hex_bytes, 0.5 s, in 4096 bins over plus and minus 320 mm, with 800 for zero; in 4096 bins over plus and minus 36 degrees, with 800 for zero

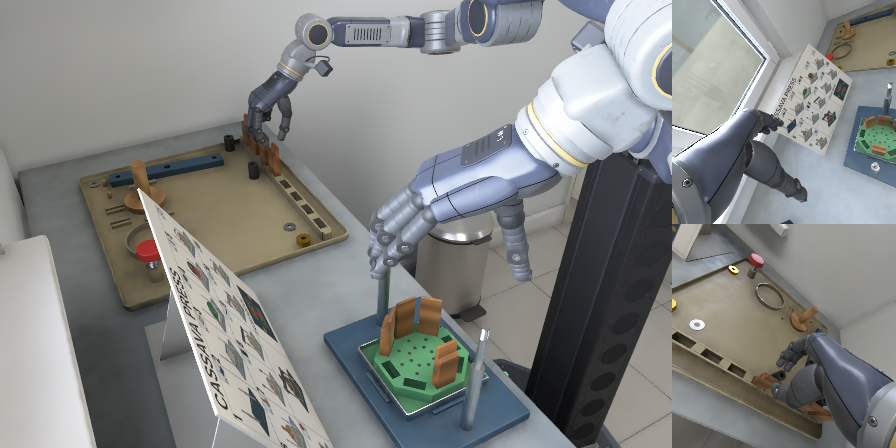R -141 610 1158, 0 100 0, -88 0 -47, 25, tips 15 27 124, 24 67 125, 7 67 125, -10 40 66, -21 39 60. L 100 333 405, 0 100 0, 97 0 -22, 96, tips 15 12 123, 21 -106 124, 4 -106 125, -13 -107 122, -28 -104 102. Base. Camera 725, 0 59 81, 100 1 0

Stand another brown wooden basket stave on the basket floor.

8087FD8F180180181BD357FF8148008007EB7FD8007DF802800800800800800800800800800800800800000800800800800800800800800800800800800800800800800800800
